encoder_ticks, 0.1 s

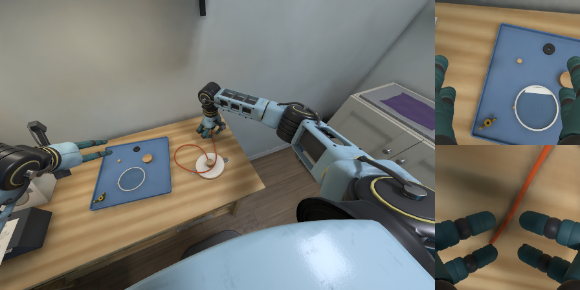R joints 67 28 -73 71 -110 89 113, 560 -169 21, 0 0 -100, -28 96 0, 18, tips 19 -17 109, 19 17 109, -19 17 109, -19 -17 109. L joints 23 53 -16 132 -143 93 -45, 500 274 174, 64 6 -76, 9 -100 0, 112, tips 19 66 131, 19 -66 131, -19 -66 131, -19 66 131. Torso joints 662. Base. Camera 123 -26 553, 56 -22 -80, -36 -93 0
2814,2372,1216,2853,792,3055,3336,18,19,-17,109,19,17,109,-19,17,109,-19,-17,109,2306,2646,1861,3555,424,3110,1539,112,19,66,131,19,-66,131,-19,-66,131,-19,66,131,662,0,0,2048

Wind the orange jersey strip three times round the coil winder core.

2806,2360,1238,2833,776,3064,3583,19,19,-17,109,19,18,109,-19,18,109,-19,-18,109,2306,2646,1861,3555,424,3109,1539,112,19,66,131,19,-66,131,-19,-66,131,-19,66,131,662,0,0,2048
